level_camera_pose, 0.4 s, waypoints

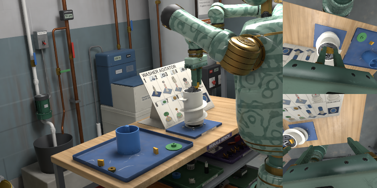R 363 296 1792, 0 100 0, 62 0 78, 110. L 222 383 1587, 0 100 0, -71 0 -71, 23. Base. Camera 613, -2 25 97, 100 8 0
R591574698500600500562500578110 L556596647500600500429500429023 B500500500

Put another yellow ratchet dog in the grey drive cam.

L556596647500600500430500429000
